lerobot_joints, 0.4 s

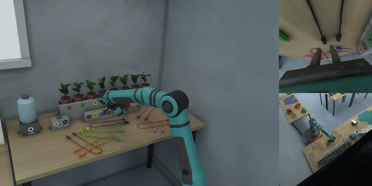R joints -7 18 93 -34 91 126, 757 -34 48, -24 -59 -77, 93 -38 0, 29. Camera -440 917 910, 68 -61 -40, -65 -76 5
{"j1.pos": -7.5, "j2.pos": 17.7, "j3.pos": 92.8, "j4.pos": -33.9, "j5.pos": 91.4, "j6.pos": 125.6, "grip.pos": 27}

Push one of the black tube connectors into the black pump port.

{"j1.pos": -7.5, "j2.pos": 18.5, "j3.pos": 94.9, "j4.pos": -33.9, "j5.pos": 89.0, "j6.pos": 127.3, "grip.pos": 27}
